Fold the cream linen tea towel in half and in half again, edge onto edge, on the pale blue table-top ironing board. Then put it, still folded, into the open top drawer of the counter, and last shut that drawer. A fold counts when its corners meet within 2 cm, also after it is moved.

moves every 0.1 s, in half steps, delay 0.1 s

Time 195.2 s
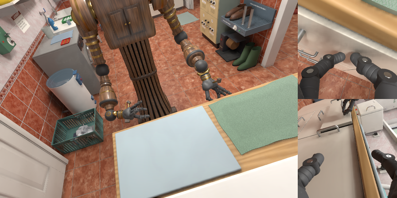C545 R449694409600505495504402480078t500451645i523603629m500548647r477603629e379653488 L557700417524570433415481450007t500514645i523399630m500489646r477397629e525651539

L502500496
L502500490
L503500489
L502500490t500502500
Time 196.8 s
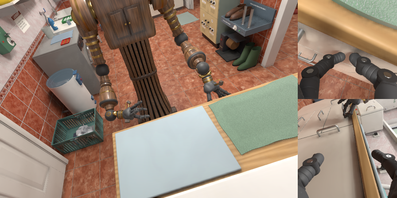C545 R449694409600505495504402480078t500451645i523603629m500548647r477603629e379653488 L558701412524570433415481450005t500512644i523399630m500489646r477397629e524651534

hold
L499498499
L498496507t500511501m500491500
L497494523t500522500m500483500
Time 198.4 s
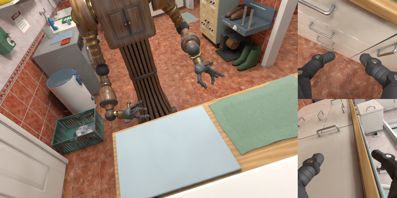C545 R449694409600505495504402480078t500451645i523603629m500548647r477603629e379653488 L552685440528576441417488446040t500530645i523399630m500472646r477397629e532644560

hold
hold
hold
hold
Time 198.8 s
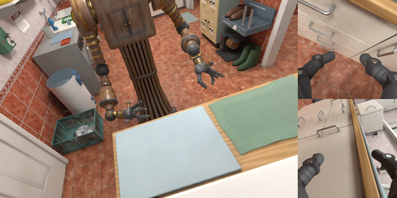C545 R449694409600505495504402480078t500451645i523603629m500548647r477603629e379653488 L552685440528576441417488446040t500530645i523399630m500472646r477397629e532644560

hold
hold
hold
hold
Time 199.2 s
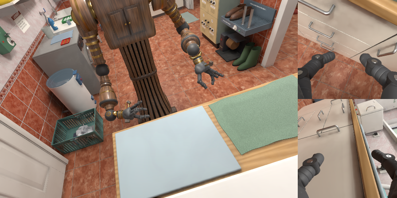C545 R449694409600505495504402480078t500451645i523603629m500548647r477603629e379653488 L552685440528576441417488446040t500530645i523399630m500472646r477397629e532644560

done
